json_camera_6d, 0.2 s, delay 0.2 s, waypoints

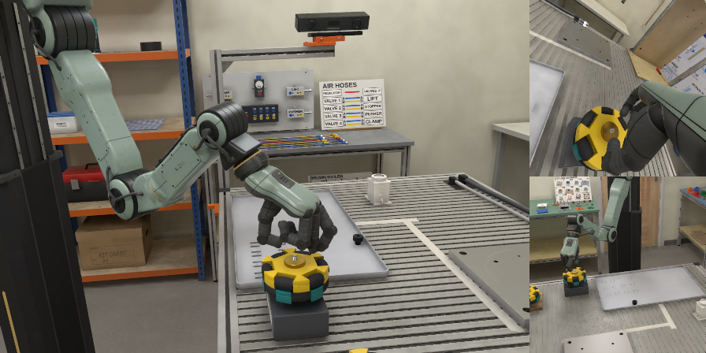R 54 136 793, 2 96 28, 93 8 -36, 30, tips 22 22 128, 22 90 131, 8 52 88, -13 48 78. Base. Camera 517, -4 -95 -30
{"arm": {"position": [0.054, 0.136, 0.793], "rotation": [0.363, -0.272, 0.891, 0.931, 0.081, -0.355], "gripper": 0.030, "thumb": [0.022, 0.022, 0.128], "index": [0.022, 0.090, 0.131], "middle": [0.008, 0.052, 0.088], "ring": [-0.013, 0.048, 0.078]}, "base": [0.000, 0.000, 0.000]}

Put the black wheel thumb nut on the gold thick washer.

{"arm": {"position": [0.054, 0.136, 0.793], "rotation": [0.363, -0.272, 0.891, 0.932, 0.082, -0.354], "gripper": 0.035, "thumb": [0.022, 0.017, 0.138], "index": [0.022, 0.098, 0.142], "middle": [0.007, 0.053, 0.103], "ring": [-0.013, 0.048, 0.080]}, "base": [0.000, 0.000, 0.000]}
